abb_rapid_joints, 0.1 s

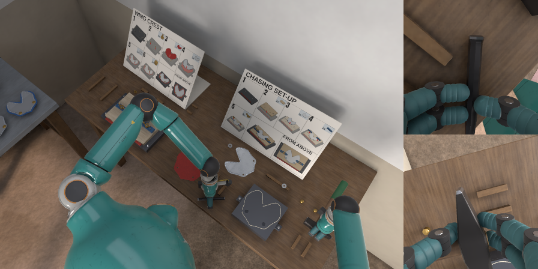R joints 104 85 -102 95 105 -76 -141, 464 -407 127, -6 -3 -100, -98 21 5, 19, tips 0 -18 146, 12 14 146, -12 21 148. L joints 108 33 -106 106 102 -51 126, 341 -18 16, -16 -13 -98, -75 -63 21, 4, tips 0 12 129, 12 -9 130, -12 -9 130. Torso joints 468. Base. Camera 49 -238 1266, 36 30 -88, 62 -79 -2
T_ROB_R: MoveAbsJ [104.0,85.0,-102.1,94.7,105.1,-75.8,-141.1], vmax, fine, tool0;
T_ROB_R: g_MoveTo 18.7;
T_ROB_R: Set_thumb [0.0,-18.2,145.9];
T_ROB_R: Set_index [11.5,14.3,146.1];
T_ROB_R: Set_middle [-11.5,21.0,147.5];
T_ROB_L: MoveAbsJ [107.5,33.2,-105.6,106.2,102.3,-50.7,126.4], vmax, fine, tool0;
T_ROB_L: g_MoveTo 3.9;
T_ROB_L: Set_thumb [0.0,11.7,129.2];
T_ROB_L: Set_index [11.5,-9.3,130.3];
T_ROB_L: Set_middle [-11.5,-9.4,130.1];
Set_torso [468.2];
Set_base [0.0,0.0,0.0];

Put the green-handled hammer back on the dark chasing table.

T_ROB_R: MoveAbsJ [103.7,76.6,-103.0,80.4,108.0,-76.0,-147.3], vmax, fine, tool0;
T_ROB_R: g_MoveTo 3.7;
T_ROB_R: Set_thumb [0.0,15.6,127.6];
T_ROB_R: Set_index [11.5,-9.2,134.8];
T_ROB_R: Set_middle [-11.5,-7.9,133.8];
T_ROB_L: MoveAbsJ [107.7,33.3,-105.6,106.4,102.2,-50.6,126.6], vmax, fine, tool0;
T_ROB_L: g_MoveTo 0.0;
T_ROB_L: Set_thumb [0.0,-4.3,116.6];
T_ROB_L: Set_index [11.5,4.8,121.4];
T_ROB_L: Set_middle [-11.5,4.8,120.5];
Set_base [-0.1,0.1,0.0];
